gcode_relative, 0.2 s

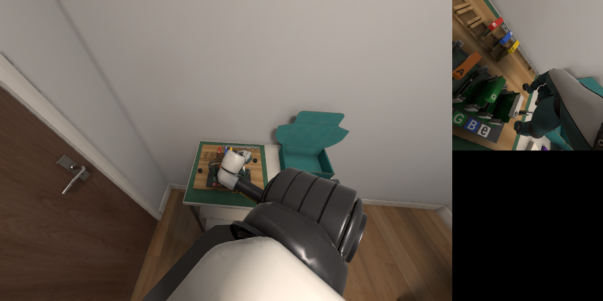R 271 -438 119, -26 -21 -94, 61 -79 1, 38, tips 14 10 124, 15 83 125, 6 43 70, -10 40 61, -22 40 54. Base. Head -47 49. Camera 41 -61 753, 44 -48 -76, -74 -68 0

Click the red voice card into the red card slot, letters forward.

G91 G1 X19.7 Y-2.9 Z17.2 A1.6 B-2.2 C0.0 S38.8
M100 (middle) 0.0 0.4 1.2
M100 (little) 0.2 0.0 3.8
